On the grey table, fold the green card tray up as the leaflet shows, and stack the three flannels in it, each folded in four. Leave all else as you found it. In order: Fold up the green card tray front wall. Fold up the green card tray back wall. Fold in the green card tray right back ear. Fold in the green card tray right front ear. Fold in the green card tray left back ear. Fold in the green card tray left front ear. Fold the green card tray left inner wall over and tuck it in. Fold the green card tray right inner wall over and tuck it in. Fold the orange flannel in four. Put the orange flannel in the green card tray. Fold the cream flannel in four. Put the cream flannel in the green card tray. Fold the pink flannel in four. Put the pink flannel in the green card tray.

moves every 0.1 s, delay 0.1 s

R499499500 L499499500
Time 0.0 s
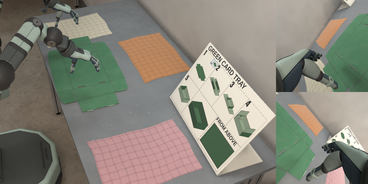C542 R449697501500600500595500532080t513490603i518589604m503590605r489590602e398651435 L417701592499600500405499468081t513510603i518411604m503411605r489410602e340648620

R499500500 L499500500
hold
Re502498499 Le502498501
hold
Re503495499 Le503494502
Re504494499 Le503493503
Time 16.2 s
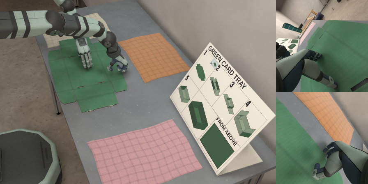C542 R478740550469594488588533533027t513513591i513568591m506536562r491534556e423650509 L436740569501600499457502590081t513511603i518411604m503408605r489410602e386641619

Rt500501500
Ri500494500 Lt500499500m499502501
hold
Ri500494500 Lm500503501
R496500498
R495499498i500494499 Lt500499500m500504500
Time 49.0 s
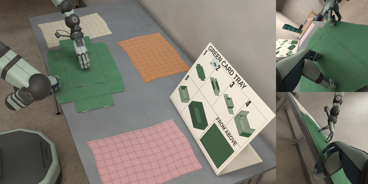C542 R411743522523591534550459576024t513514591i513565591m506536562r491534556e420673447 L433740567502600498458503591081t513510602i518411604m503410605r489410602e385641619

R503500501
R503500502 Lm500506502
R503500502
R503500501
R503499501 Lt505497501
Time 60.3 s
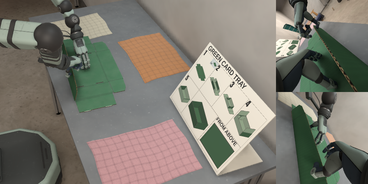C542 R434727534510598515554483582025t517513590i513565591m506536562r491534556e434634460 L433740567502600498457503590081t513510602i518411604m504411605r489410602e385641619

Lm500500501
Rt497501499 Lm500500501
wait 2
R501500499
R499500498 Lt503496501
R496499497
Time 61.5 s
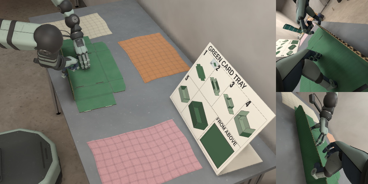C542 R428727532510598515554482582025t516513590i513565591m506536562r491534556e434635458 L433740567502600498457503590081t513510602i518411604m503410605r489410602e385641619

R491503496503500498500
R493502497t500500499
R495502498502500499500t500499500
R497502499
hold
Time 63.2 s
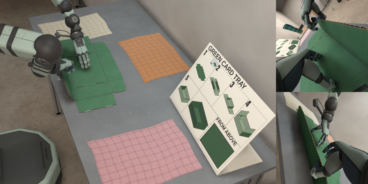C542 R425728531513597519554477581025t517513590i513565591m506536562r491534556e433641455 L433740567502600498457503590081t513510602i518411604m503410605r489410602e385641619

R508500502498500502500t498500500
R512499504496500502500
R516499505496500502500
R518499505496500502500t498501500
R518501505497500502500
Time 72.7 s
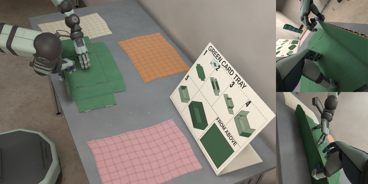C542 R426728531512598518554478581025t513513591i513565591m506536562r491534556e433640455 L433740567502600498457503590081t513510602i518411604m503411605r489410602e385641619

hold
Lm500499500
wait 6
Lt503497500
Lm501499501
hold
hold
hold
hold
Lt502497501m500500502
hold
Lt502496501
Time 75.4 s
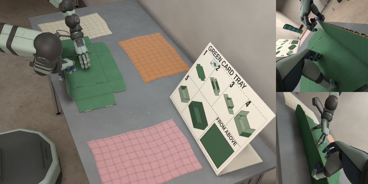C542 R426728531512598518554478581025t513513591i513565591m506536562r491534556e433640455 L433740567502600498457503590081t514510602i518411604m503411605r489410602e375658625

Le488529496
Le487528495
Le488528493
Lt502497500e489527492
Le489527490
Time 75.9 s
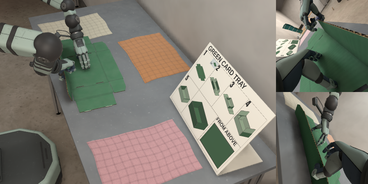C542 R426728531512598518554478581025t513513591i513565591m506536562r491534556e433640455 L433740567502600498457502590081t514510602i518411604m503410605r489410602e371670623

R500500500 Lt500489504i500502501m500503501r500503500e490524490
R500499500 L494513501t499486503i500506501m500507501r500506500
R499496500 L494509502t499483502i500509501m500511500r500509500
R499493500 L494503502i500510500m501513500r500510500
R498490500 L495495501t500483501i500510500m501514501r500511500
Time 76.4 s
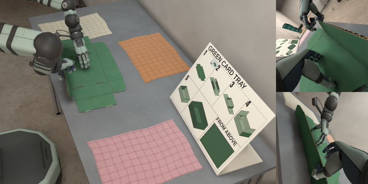C542 R426726530512598518554478581025t513513591i513565591m506536562r491534556e433638455 L433740567501600499457501590073t512504604i518420605m503418605r490419602e369674621

R498486499 L497487499499499500500i500510500m500511501r500510500
R498484497500501500500 L498479500499496500500t501496500i500505500m500505500r500505500
R499485496499502501500 L497478500499491500500t500498500i500504500m500505500r500504500e492499507
R502488497498504502500 L495481501499487499500t501486499i500506500r500502500
R508492498496506504500 L491483502499485499500t500499500i500501500m500501500r500501500
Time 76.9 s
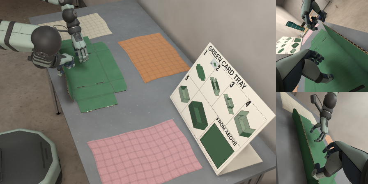C542 R426719529511598516557480580025t513513591i513565591m506536562r491534556e432630454 L431731567501600498447502585047t513490604i518431605m504429605r490429602e365673625

R515495498495507505500 L489483503499484500500m500501500
R521496498495508505500 L487484502499483500500
R525497498495509505500 L486487501499483500500
R528497498495509505500 L485489500499483500500e484504506
R529498499494509505500 L486492500500483500500
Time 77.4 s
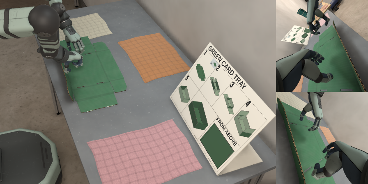C542 R437717528503600506569493572025t513513591i513565591m506536562r491534556e432618462 L425723568502600497424504565049t512491604i518430605m504430605r490430602e356673631

R530499501494509505500 L486495499500482499500
R529499504495508505500 L487497497499483498500
R528500507495508505500 L487498496499483498500
R527501510496508505500 L487498495500483497500
R526503511496508505500 L486498495500483496500e491510496
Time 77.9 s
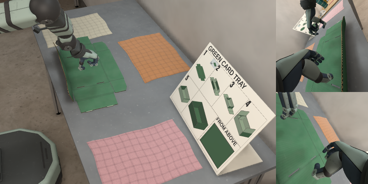C542 R453717530494600496579507560025t513513591i513565591m506536562r491534556e432614471 L419721567507600498407507537049t512491604i518430605m504430605r490430602e350675632

R526504513497507505500 L486498495500483496500e492512495
R525506515497506505500 L486498495499483497500e495512493
R525507515497506505500 L487499494499484497500e497512492
R524509515498506504500 L488499495500484497500e496515489
R523510516498506504500 L488499496500483497500e495517487
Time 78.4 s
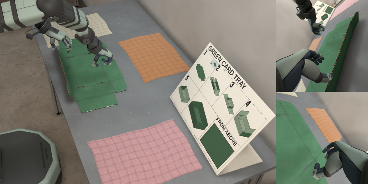C542 R466721538484598492585518549025t513513591i513565591m506536562r491534556e433621483 L412721565513599500401513507049t512491604i518430605m504430605r490430602e347682628

R523511516497506504500 L489499495500483496500e497516486
R522512516497506505500 L490501496500483496500e503514487
R520514515497507505500 L491503497501483497500e508510487
R518516513497507505500 L493506497501484497500e510507487
R514518511498506504500 L495511497501486497500
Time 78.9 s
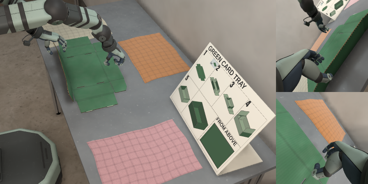C542 R478728546473596489588530538025t513513591i513565591m506536562r491534556e430635500 L408722563519598505405519477049t512491604i518430605m504430605r490430602e348688621

R509517507498505503500 L498516498501490498500
R505516504499503502500 L502520499
R503514503500502501500 L503522500
R502512501500502500500 L504519501500500500500
R500508501 L503514501
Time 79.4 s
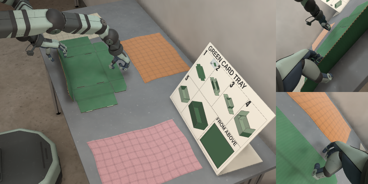C542 R481737549468594489589534531025t513513591i513565591m506536562r491534556e423651510 L409732564520598508408521468049t512491604i518430605m504430605r490429602e358685619

R498505500 L501509500
R498502499500500500500 L500505500
hold
hold
hold
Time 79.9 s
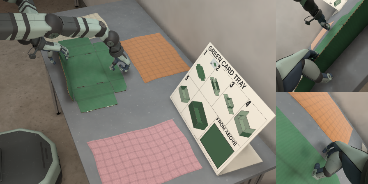C542 R481738550468594489589534531025t513513591i513565591m506536562r491534556e421655512 L409735564520598508408521468049t512491604i518430605m504430605r490429602e362683619

hold
L501498498500499500500t500499500i500501500m500501500r500501500
L502498498t500495500i500505500m500505500r500505500
L502497498500499499500
L502497498t500495500i500505500m500505500r500505500
L502497498500499499500t500496500i500505500m500505500r500505500
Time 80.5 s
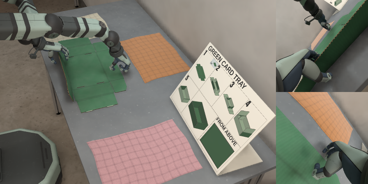C542 R481738550468594489589534531025t513513591i513565591m506536562r491534556e421655512 L410734564520598508408522467041t513487604i518434605m504434605r490434602e361684618

L502497498t500496500i500505500m500505500r500505500
Lt500496500i500505500m500505500r500505500
Lt500496500i500505500m500505500r500505500
L500499499t500496500i500505500m500505500r500505500
Lt500496500i500505500m500505500r500505500
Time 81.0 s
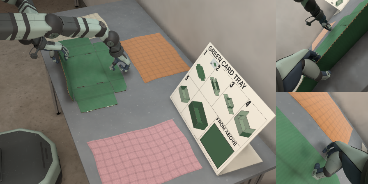C542 R482738550468594489589534531025t513513591i513565591m506536562r491534556e421655512 L411733563521598508409522466027t513482604i518442605m504442605r490441602e361684618

Lt500496500i500505500m500505500r500505500
Lt500496500i500505500m500505500r500505500
Lt500496500i500505500m500505500r500505500
Lt500496500i500506500m500505500r500505500
Lt500496500i500506500m500505500r500505500
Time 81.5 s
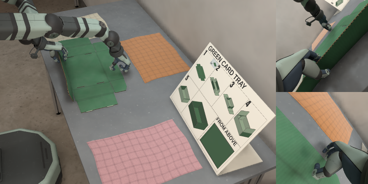C542 R482739550468594489589534531025t513513591i513565591m506536562r491534556e421655512 L411733563521598508409522466014t513476604i518450606m504450606r490449602e361684618

Lt500496500i500506500m500506500r500505500
Lt500496500i500506500m500506500r500505500
Lt500496500r500505500
Lt500495500
Lt500498500
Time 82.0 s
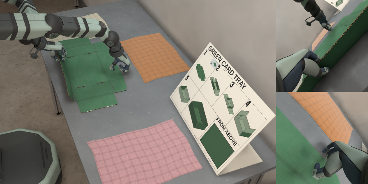C542 R482739550468594489589534531025t513513591i513565591m506536562r491534556e421655512 L411733563521597508409522466002t513471605i518457606m504457606r490457602e361684618

Lt501486495i499509496m500505497r500505500
Lt503473487i498517492m500509495
Lt505465479i498522488m501512493r501507497
Lr502508496
Lt505465479i497521488m502511494r502508496
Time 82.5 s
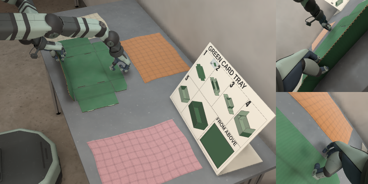C542 R482739550468594489589534531025t513513591i513565591m506536562r491534556e421655512 L411733563521597508408522466000t513469604i517459605m503459605r489460603e361684618

L499499499500500499500r501506497
L498499499i497522487
L498497499501500497500
L497496498502500496500
L497494498502500495500
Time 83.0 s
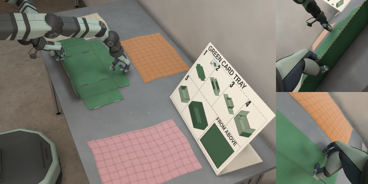C542 R482739550468594489589534531025t513513591i513565591m506536562r491534556e421655512 L411732563525596509409526467000t514469604i518459605m505460605r489461602e363683617

L495492498502499494500
L496490498503499493500
L496489498503500493500
L498488498502500493500
L498487499502500493500
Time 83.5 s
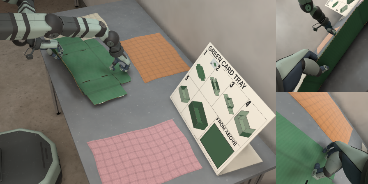C542 R481738550468594489589534531025t513513591i513565591m506536562r491534556e421655512 L410728563536592513413538468000t515468604i518458605m505460605r489462602e364683616

L499486499503500493500
L499486499503500494500
L499486499502500495500
L499487500501500495500t502466479i497524487m500509495r502505498
L500490499501500496500
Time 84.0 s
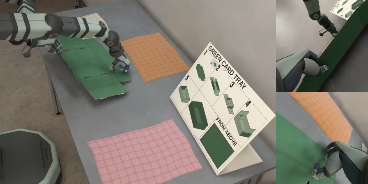C542 R482738550468594489589534531025t513513591i513565591m506536562r491534556e421655512 L410720563545588517418548470000t515468604i518458606m504460605r489462602e365683616

L500494499e508492502
L500496499e509490502
L500498500500500499500e506493502
L499499499
hold
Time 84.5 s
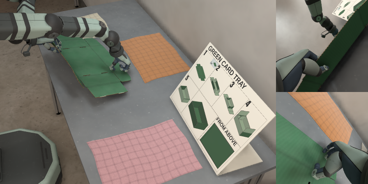C542 R482738550468594489589534531025t513513591i513565591m506536562r491534556e421655511 L410719563547587517419550470000t514468604i517458605m502460605r490462602e367680617

hold
L499498499
R498498498
R499496498 L499495500500502499500
R500494498 L499493500500504499500
R502492499 L500491500500504500500
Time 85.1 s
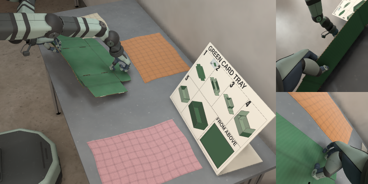C542 R482738550468594489589534531025t513513591i513565591m506536562r491534556e421654511 L410718563548586516418550472000t514468604i517458605m502461605r490463602e367679618

R502491498 L500489500500505500500
R502490498 L500488500500505499500t501466479i497524486r500503498
R503490498e501497500 L500488500500504498500
R502491497 L501489500501504498500
R502492496 L501488500501504498500
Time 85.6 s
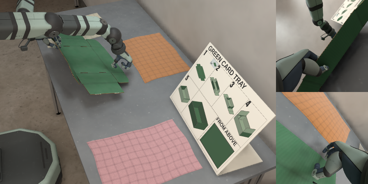C542 R484734550468594489589534531025t513513591i513565591m506536562r491534556e421654512 L411713563549586513417551478000t514468604i518458605m502460605r489462602e368675621

R501496496 L501488500500503498500
R499502496 L501488499500503498500
R496506497 L501490500501503498500
R495506497 L502491500501503498500
R496504497 L501493500
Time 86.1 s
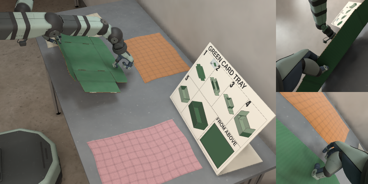C542 R485734549467594489589534531025t513513591i513565591m506536562r491534556e421654511 L412707564553584510417554484000t514468604i518458605m502460605r489462602e369670624

R497502497 L500494499500501499500
R497501497 L500496499
hold
Lt500466480r502505498
hold
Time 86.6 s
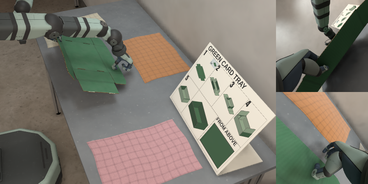C542 R485736549468594489589534531025t513513591i513565591m506536562r491534556e421655511 L413705564554584510417554486000t514468604i518458605m502460605r490462602e369669624

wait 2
Rt500501500i500501500
Rt513508503i500508503m499501507r500499501
Rt533524501i502529504m498513530r500499515
Rt542541490i503541499m497551542r497523540
Rt531553477i507540490m499586518r494567538
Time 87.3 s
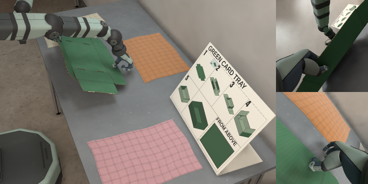C542 R485736549468594489589534531026t545533593i514593596m504549594r491534574e421655511 L413705564554584510417554486000t514468604i518458605m502460605r490462602e369669624

Rt505553470i507524488m500575496r494583513
R497500498t489537477i506510493m501549483r497561490
Rt490517487i503504496m501515490
Rt495505497i501494504m500499500r500505495
Rt501499501i499475510m500481509r501492504
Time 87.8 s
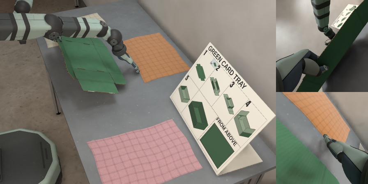C542 R485736549468594489589534531022t551585562i522617585m504624591r486615588e421655511 L413705564554584510417554486000t514468604i518458605m502460605r490462602e369669624

Rt502496504i498459506m500464509r502472509
Rt502496505i498461498m500457503r503458504 Lt499466479i497525485
Rt503497503m500463497r502464497
Rt502498501i499491496m500480495r501478493
Rt501499501i500497499m500491497
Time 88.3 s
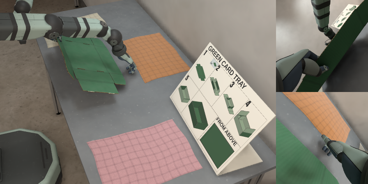C542 R485736549468594489589534531000t554581567i519569589m504574594r489569591e421655511 L413705564554584510417554486000t513468604i518458605m502460605r490462602e369669624

hold
R497498498t500499500r500499499
R497499499500500499500 L499497499
R496501499500500498500 L499495499
R495503499501500497500 L499494499e497501502
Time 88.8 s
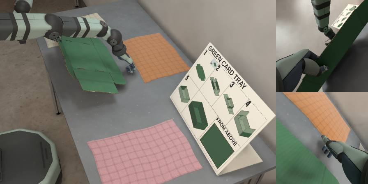C542 R484736549469594489589533531000t554580567i520568589m504570593r489566589e421655511 L413704564554584510417554486000t513468604i517458605m502460605r490462602e368669625

R493503500502499496500 L499494499
R491503500502499495500 L499494499
R490502501502499495500 L499495499
R489501501502498495500e508492489
R488501500501498496500
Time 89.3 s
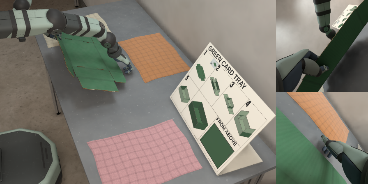C542 R481738550477597491591525534000t554580567i520568589m504570593r489566589e426647505 L413702564554584510417554486000t513468604i517458605m502460605r490462602e367670625

R489500498501499497500
R488500498501499498500
R488499498
R489499497
R490499497
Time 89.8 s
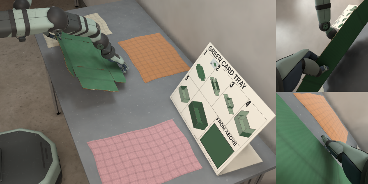C542 R475739550481598492591521536000t554580567i520568589m504570593r489566589e429642501 L413702564554584510417555486000t513468604i517458605m502460605r490462602e367670625

R492499497
R494499498
R496500498
hold
hold
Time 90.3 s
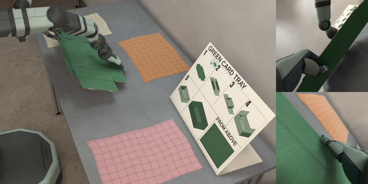C542 R473739549480598492591521536000t554580567i520568589m504570593r489566589e429641500 L413702564554584510417555486000t513468604i517458605m502460605r490462602e367670625

hold
Lt498466479m502510494
R498499499
R497498499 Lm502509495
Lm501507496r501505497
R499498498
hold
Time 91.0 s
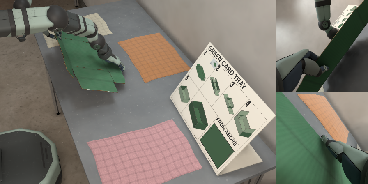C542 R472739549480598492591521536000t554580567i520568589m504570593r489566589e429641500 L413702564554584510417555486000t513468604i517458605m504460605r490462602e367670625

Lt499466480m498503499
hold
R499499500
L499501499m499507496
L499504499499500501500m500508495r502507496
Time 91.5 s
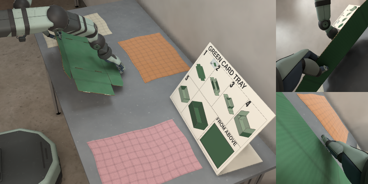C542 R472738549480598492591521536000t554580567i520568589m504570593r489566589e429640500 L413702564554584510417555486000t512468604i518458605m504459606r489461603e367670625

R500500499 L499506498
R501500499 L499509499500500502500
R501500500 L499511499500500502500
R501499500 L499513499499500503500
R501500500 L499514499499500503500m499507497
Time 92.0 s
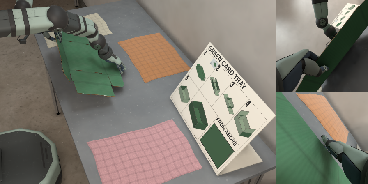C542 R473739549480598492591521536000t554580567i520568589m504570593r489566589e429641500 L412707564551586509416551485000t512468604i517458605m505459605r489461602e368670624

L499515499499500503500
R501500499i500500499 L499515498499500503500m500508496e504503495
R501499499 L499515499499500503500m501510494
L498515499499500504500
R500499499 L499515499499500503500m500508495
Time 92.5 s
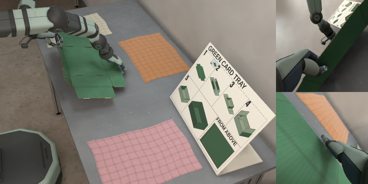C542 R474739549480598492591521536000t554580567i520568588m504570593r489566589e429642501 L412716564546589507413546484000t512468604i517458605m505460606r489461602e370670622

L499515499499500503500t500466480m498505497
Ri500499500 L499514498499500503500
L499515498499500504500m500508495
L499515499499500504500m501510494e514490493
Ri499499501 L499514499499500503500e516488491
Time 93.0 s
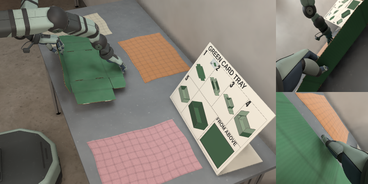C542 R474739549480598492591521536000t554580567i520567588m504570593r489566589e429642501 L412725563540592505410540483000t512468604i517458605m502460605r489461602e375668619

L499513499499500503500e515490491
L498513499499500503500m499507496e514491490
L499510499m499506497e512491491
L499508499500500502500e511492492
Ri501501499 L499505499m501509495
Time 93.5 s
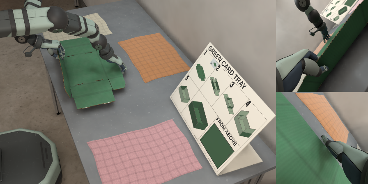C542 R474739549480598492591521536000t554580567i519567589m504570593r489566589e429642501 L412732563536593503408536483000t512468604i517459605m504459606r489461602e382664614

Lt501466480m500508496
L498500499
L498500499i497524486m499506496
hold
hold
